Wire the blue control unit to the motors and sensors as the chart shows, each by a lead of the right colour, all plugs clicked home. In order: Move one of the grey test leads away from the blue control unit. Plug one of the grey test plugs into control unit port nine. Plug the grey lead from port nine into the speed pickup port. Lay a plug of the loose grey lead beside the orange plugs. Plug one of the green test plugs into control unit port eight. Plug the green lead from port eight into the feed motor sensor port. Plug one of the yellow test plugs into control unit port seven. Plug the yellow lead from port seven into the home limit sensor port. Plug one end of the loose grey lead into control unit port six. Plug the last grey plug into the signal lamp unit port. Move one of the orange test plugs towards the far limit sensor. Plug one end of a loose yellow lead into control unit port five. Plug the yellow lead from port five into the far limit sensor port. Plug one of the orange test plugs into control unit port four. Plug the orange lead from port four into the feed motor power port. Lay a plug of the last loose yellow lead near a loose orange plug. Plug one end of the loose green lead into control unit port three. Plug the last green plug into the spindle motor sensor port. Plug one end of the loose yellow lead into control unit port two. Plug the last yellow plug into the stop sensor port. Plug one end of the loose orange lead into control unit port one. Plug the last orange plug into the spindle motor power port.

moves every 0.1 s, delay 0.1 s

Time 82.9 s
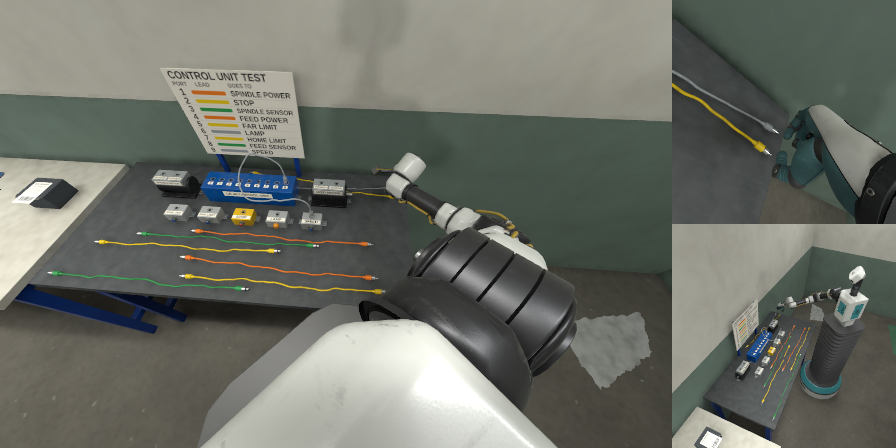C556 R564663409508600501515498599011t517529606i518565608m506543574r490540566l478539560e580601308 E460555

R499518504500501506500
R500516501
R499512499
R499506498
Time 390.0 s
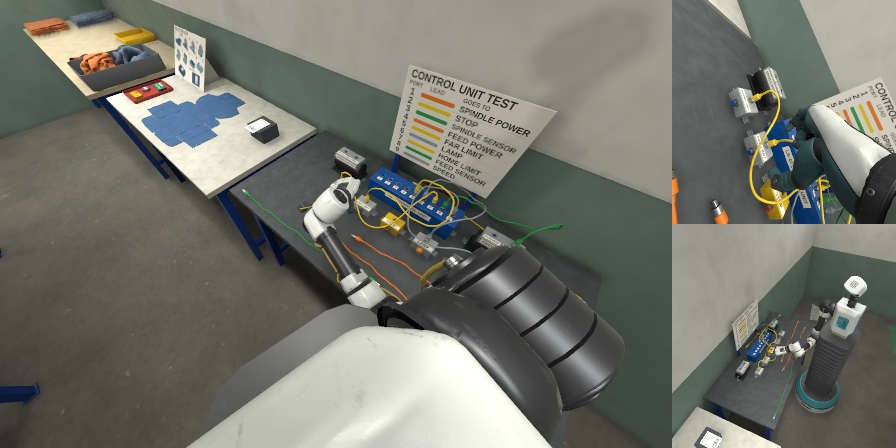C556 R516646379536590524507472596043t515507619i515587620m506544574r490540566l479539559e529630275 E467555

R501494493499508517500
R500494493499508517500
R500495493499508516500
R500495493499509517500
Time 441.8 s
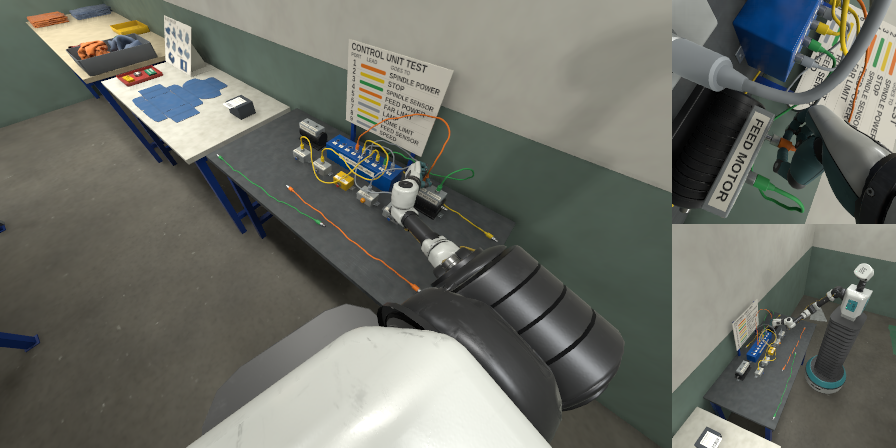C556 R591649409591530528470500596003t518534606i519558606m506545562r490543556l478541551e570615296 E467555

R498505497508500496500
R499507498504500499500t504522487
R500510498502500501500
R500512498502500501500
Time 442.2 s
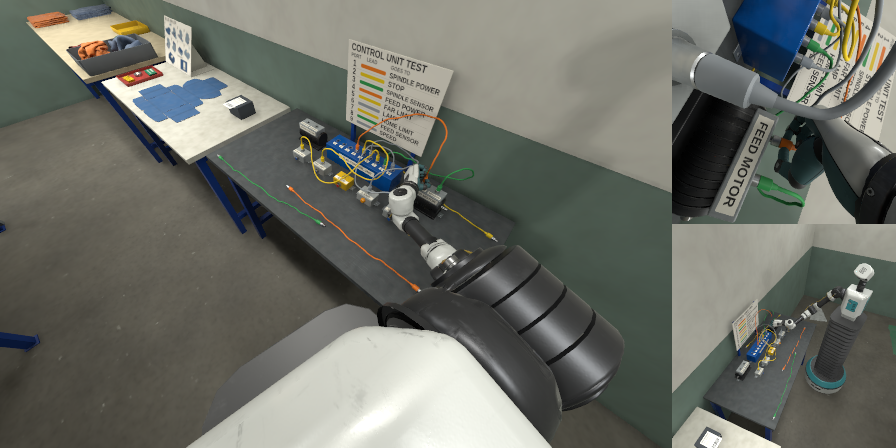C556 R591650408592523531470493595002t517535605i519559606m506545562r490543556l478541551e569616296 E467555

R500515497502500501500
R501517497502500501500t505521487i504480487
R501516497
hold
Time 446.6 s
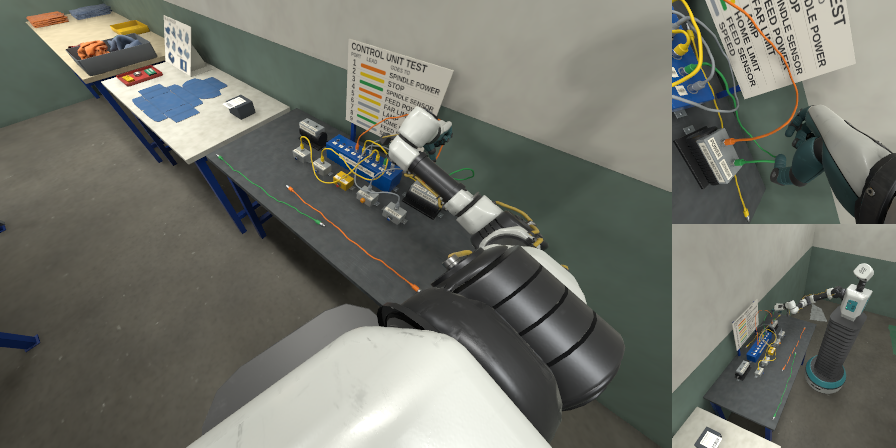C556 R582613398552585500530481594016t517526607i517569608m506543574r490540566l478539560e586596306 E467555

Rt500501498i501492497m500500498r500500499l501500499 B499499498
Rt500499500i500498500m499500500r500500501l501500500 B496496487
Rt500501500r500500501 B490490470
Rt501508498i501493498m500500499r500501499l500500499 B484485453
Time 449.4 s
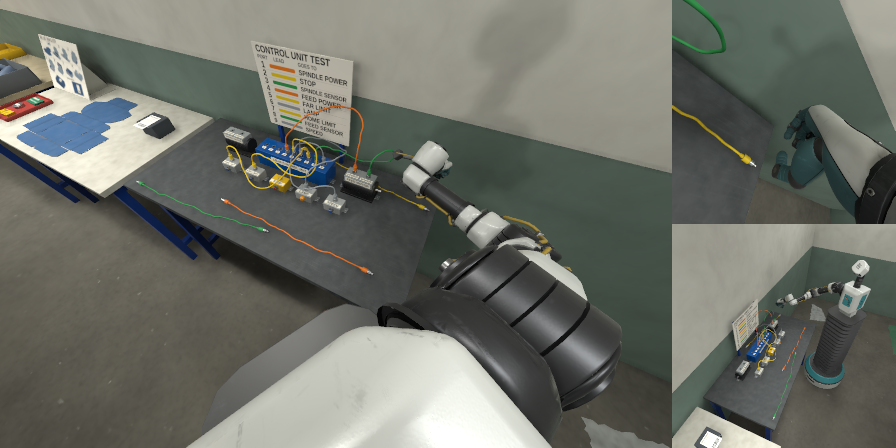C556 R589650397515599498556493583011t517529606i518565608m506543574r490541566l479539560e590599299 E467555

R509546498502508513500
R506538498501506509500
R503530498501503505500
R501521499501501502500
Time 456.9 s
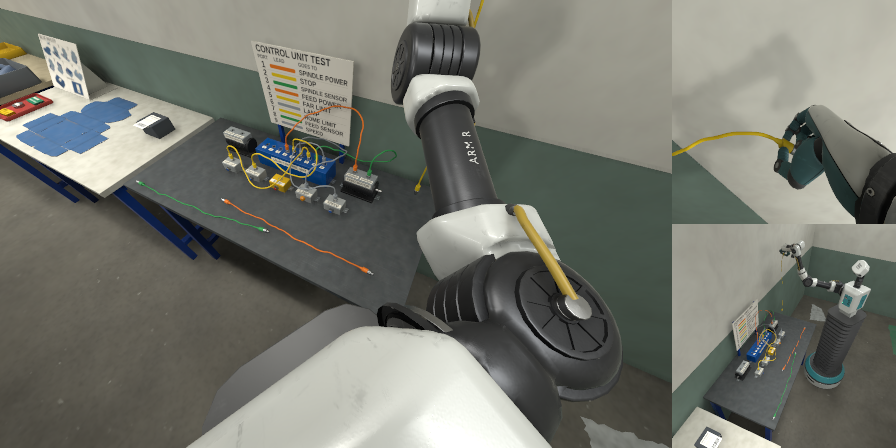C556 R587492396563577509528467590002t518535605i519558608m506545563r490543556l478542551e535531342 E467555

hold
hold
hold
hold
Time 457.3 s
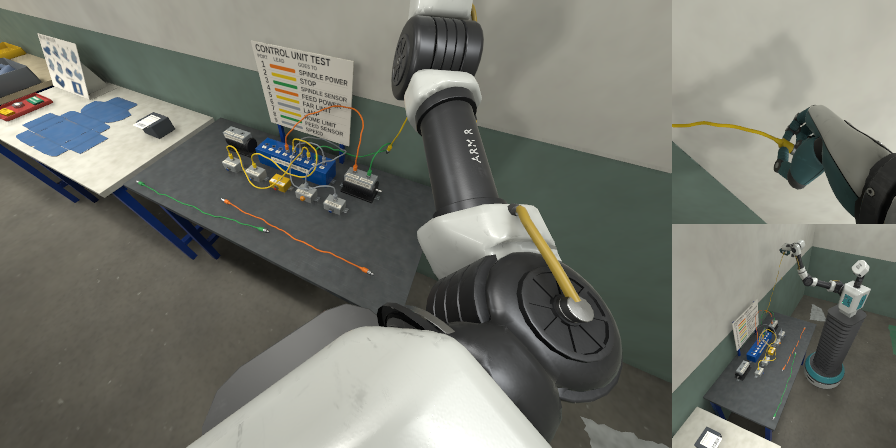C556 R587492396563577509528466590002t518535605i519558608m506545563r490543556l478542551e535531341 E467555

R499497495
hold
hold
R500498498
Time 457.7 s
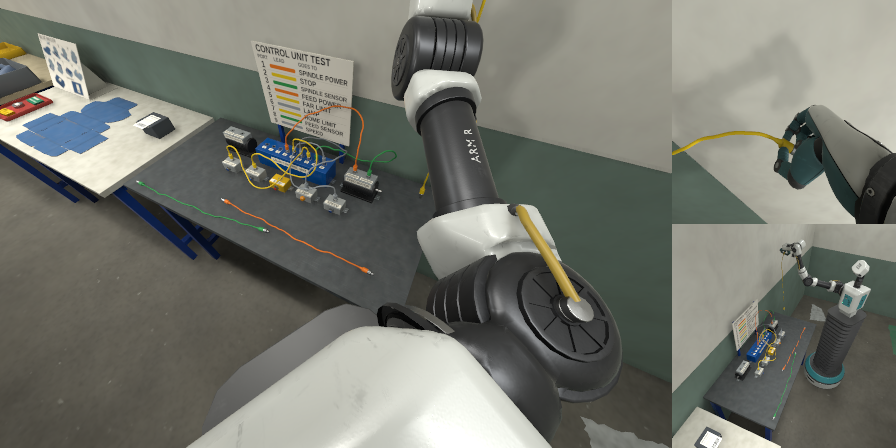C556 R587491396563577509528466590002t518535605i519558608m506545563r490543556l478542551e535531341 E467555

Rt503521489i505478483
hold
hold
hold
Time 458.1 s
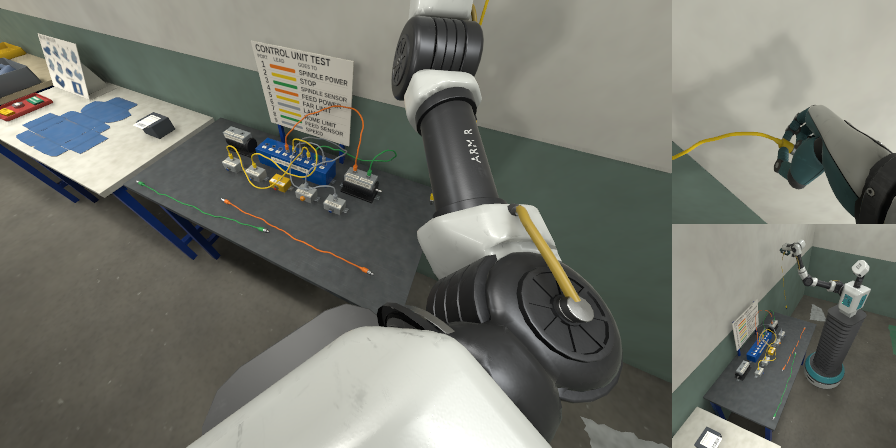C556 R587491396563577509528466590002t517535605i519558608m506545563r490543556l478542551e535531341 E467555

hold
hold
hold
hold
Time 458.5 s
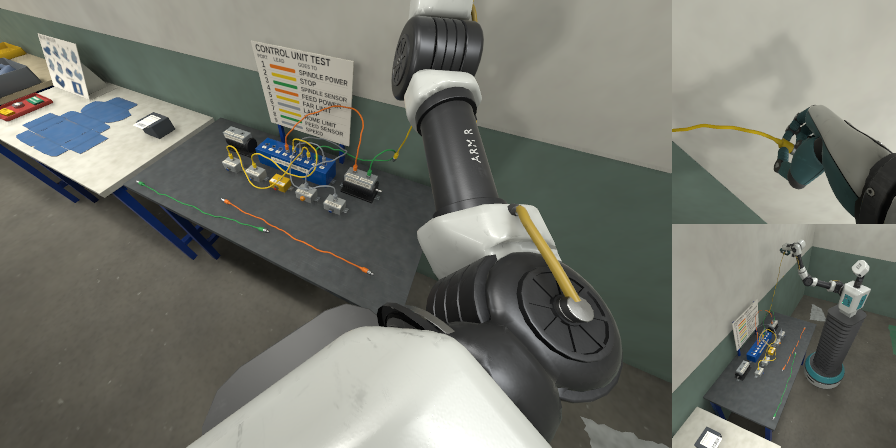C556 R587491396563577509528466590002t517535605i519558608m506545563r490543556l478542551e535531341 E467555

hold
hold
R499498497501500500500
R497495494504499502500
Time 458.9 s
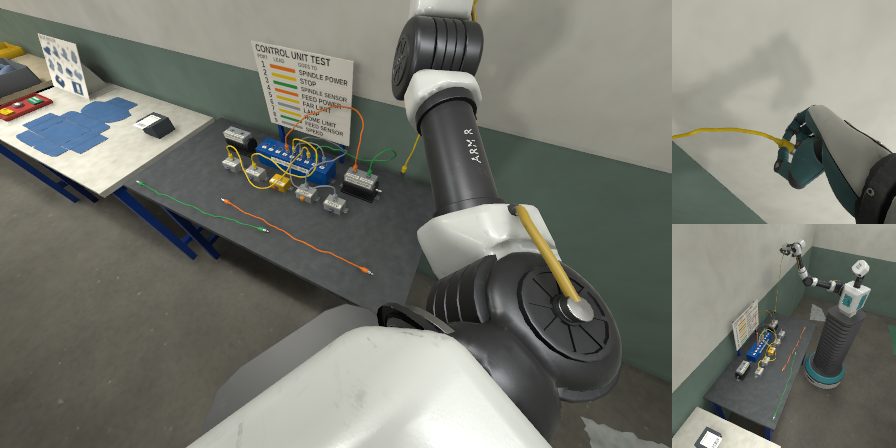C556 R587491396563577509528466590002t517535605i519558608m506545563r490543556l478542551e535531341 E467555

R495491490508498504500
R493486485513497505500
R492484482516496506500
R492484481517495507500
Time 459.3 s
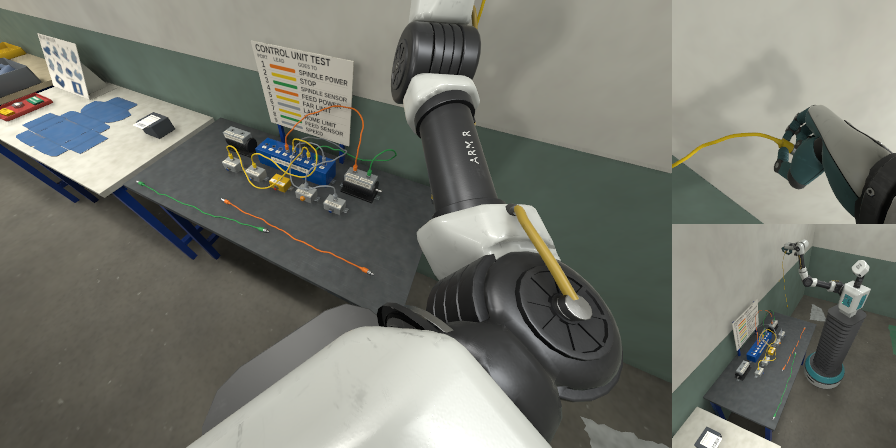C556 R585487392558578525527453584002t517535605i519558608m506545563r490543556l478542551e536533342 E467555

R492484482516495507500
R493486485514496507500
R493489488511497506500
R496493492507498503500
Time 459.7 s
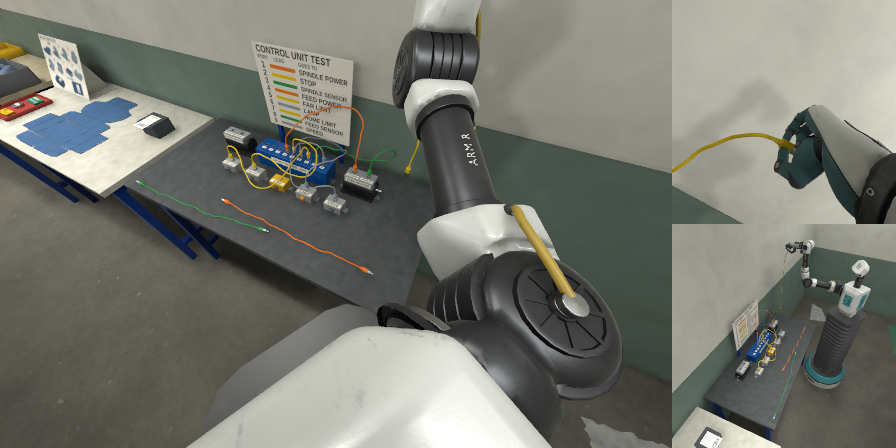C556 R582483387549576543527440575002t517535605i519558608m506545563r490543556l478542551e536535342 E467555

hold
hold
hold
hold
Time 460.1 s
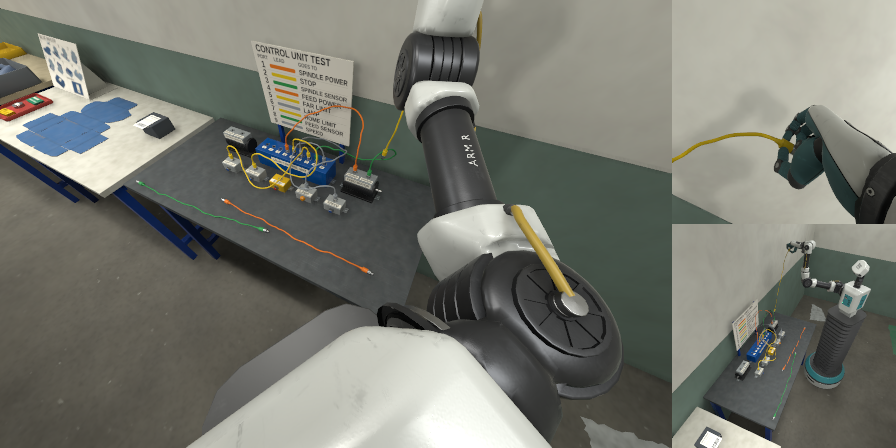C556 R581482386548575546527438573002t517535605i519558608m506545563r490543556l478542551e537535342 E467555

hold
hold
B501503497
B503511491
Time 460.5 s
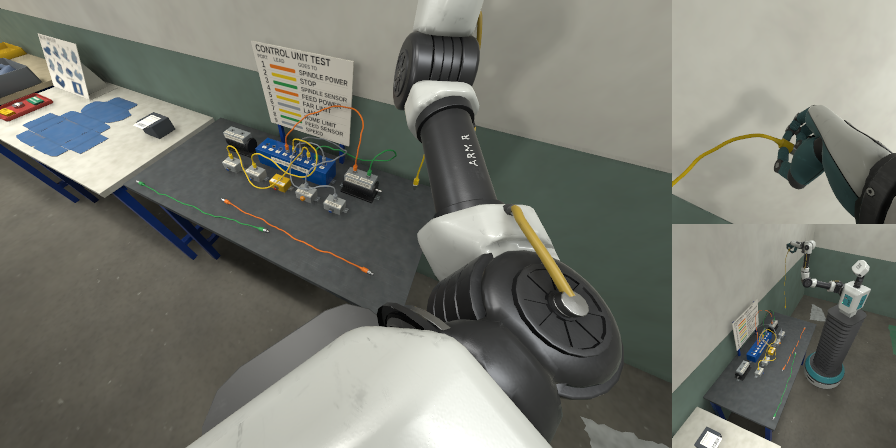C556 R581482386548575546527438573002t517535605i519558608m506545563r490543556l478542551e536535342 E467555

B505521483
B508531476
B511539469
B514548462
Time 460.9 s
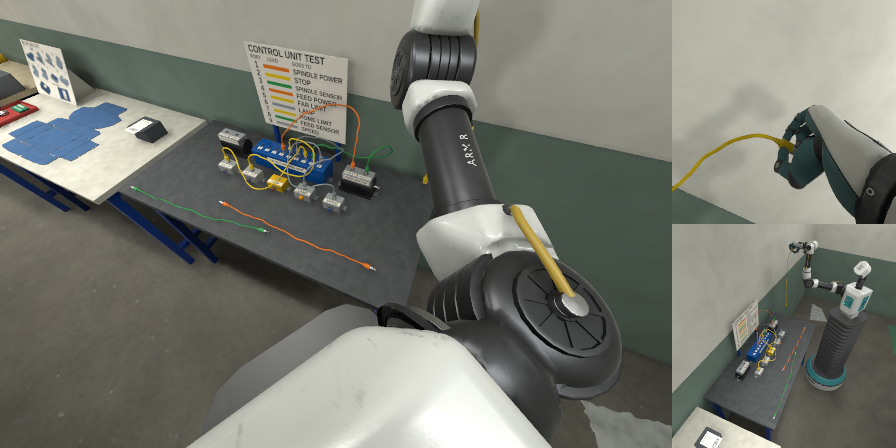C556 R580482385547575546527438573002t517535605i519558608m506545563r490543556l478542551e533535342 E467555

B515554457
R500499501 B517559452
B519562448
B520564447
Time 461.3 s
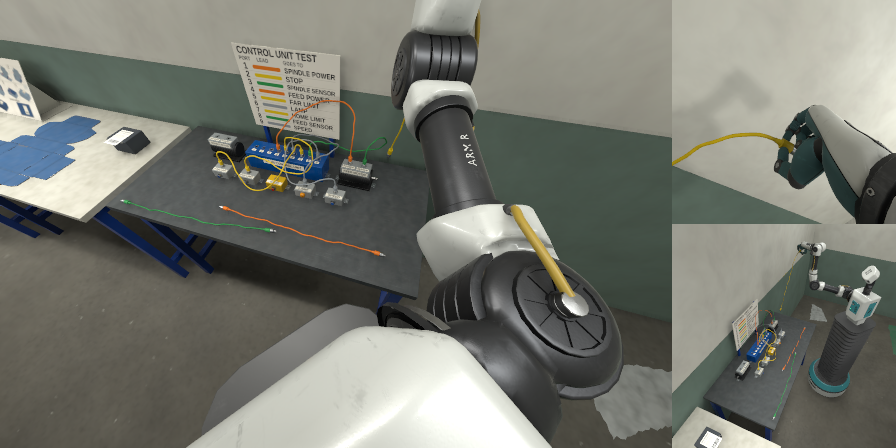C556 R581481386548575546527438573002t517535605i519558608m506545563r490543556l478542551e535535343 E467555

B519566447
B519565447
B519564447
B518560451
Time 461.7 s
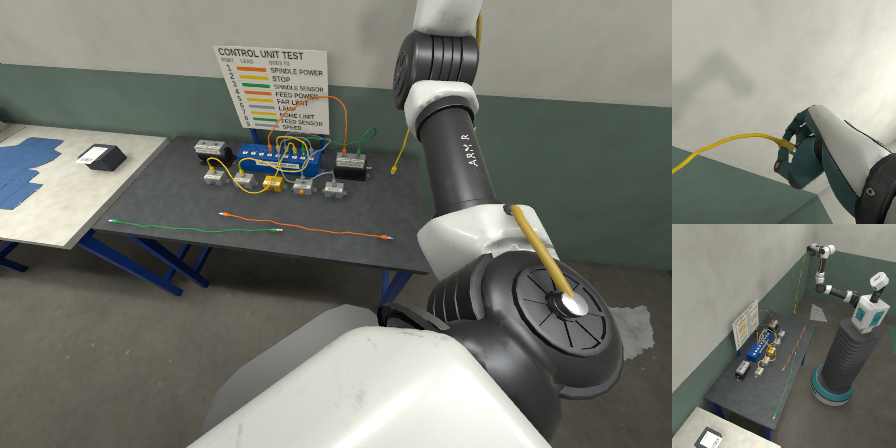C556 R581482386548575546527438573002t517535605i519558608m506545563r490543556l478542551e538535345 E467555

B516554456
B514549460
B511540467
B509533474
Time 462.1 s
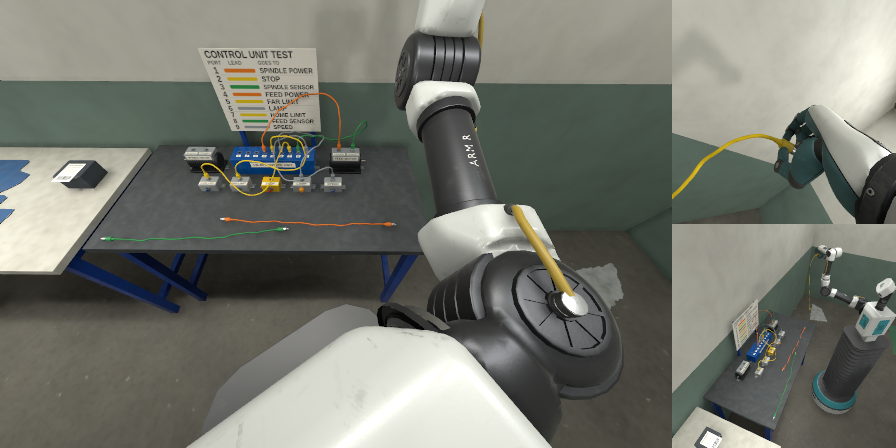C556 R582482387548575546527438573002t517535605i519558608m506545563r490543556l478542551e539535343 E467555

B506523481
B504514489
hold
hold
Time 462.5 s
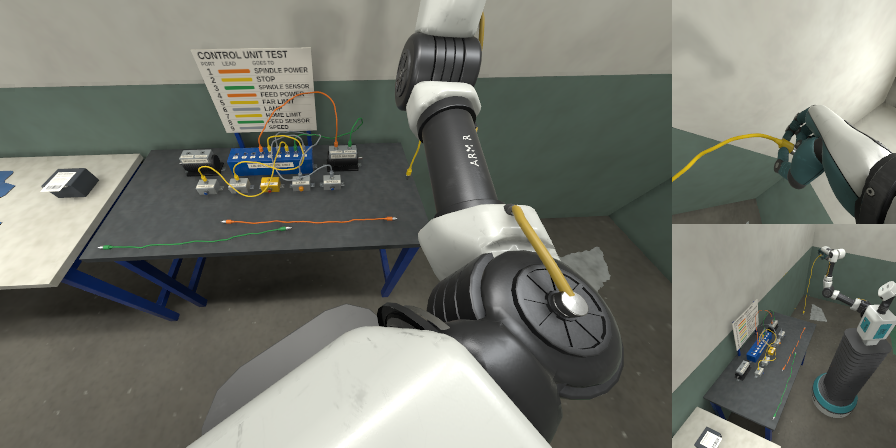C556 R582481387548575546527437573002t517535605i519558608m506545563r490543556l478542551e539535343 E467555

hold
hold
hold
hold
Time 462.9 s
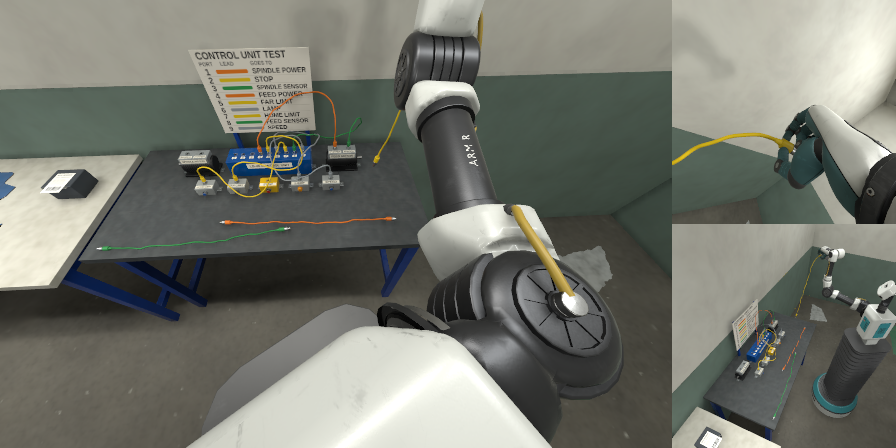C556 R581482386547575546528438573002t517535605i519558608m506545563r490543556l478542551e536535342 E467555

hold
hold
hold
hold
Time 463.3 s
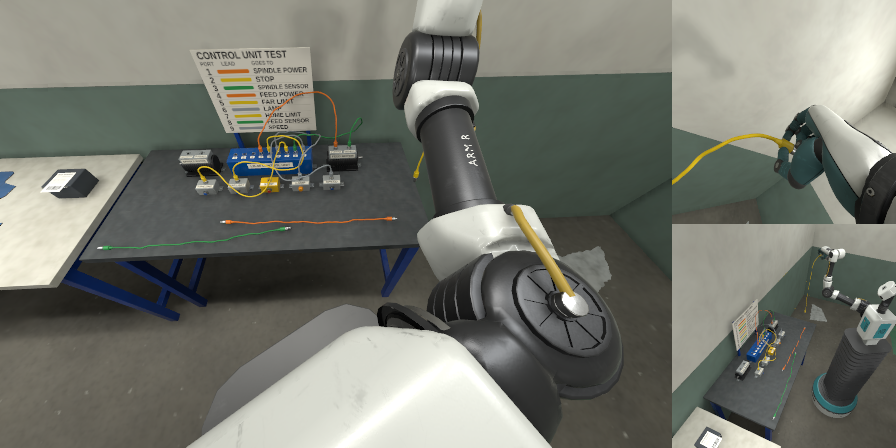C556 R581482386548575546527438573002t517535605i519558608m506545563r490543556l478542551e537535342 E467555

hold
Rt504521489i505478482 E499500
E489500
E477500
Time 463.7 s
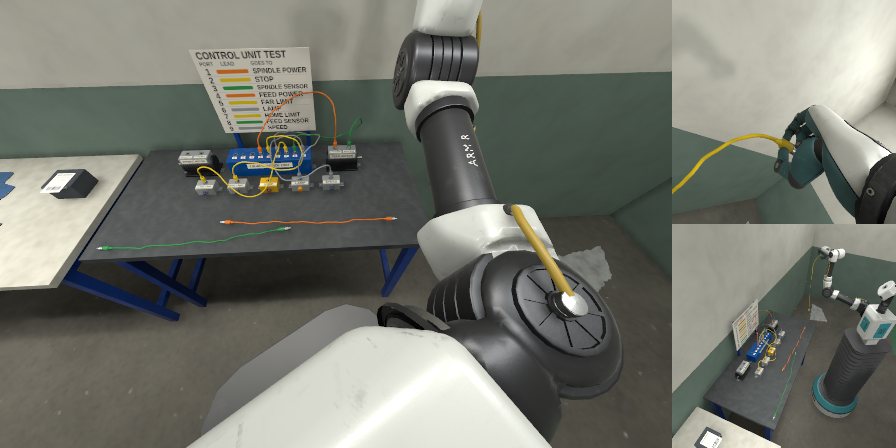C556 R581482387547575546527438573002t517535605i519558608m506545563r490543556l478542551e536535342 E467555

E471500
hold
hold
hold
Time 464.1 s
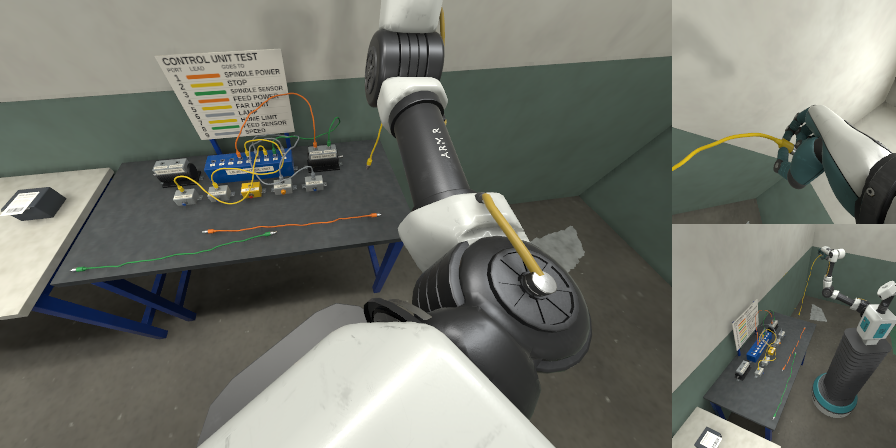C556 R564482394542575551519438576002t518535605i519558607m506545563r490543556l478542551e525535345 E461555

hold
hold
hold
hold
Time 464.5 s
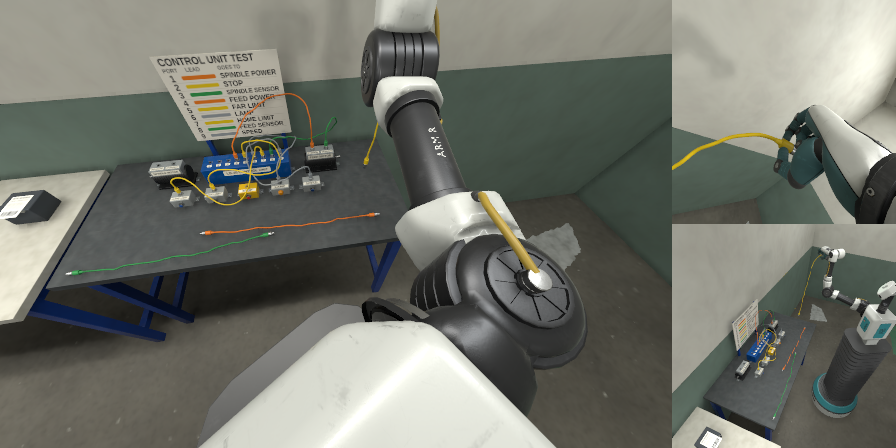C556 R564482394542575551519438576002t518535605i519558607m506545563r490543556l478542551e524535345 E461555

hold
R499503493504499502500
R498509488508498505500
R497515483512497507500
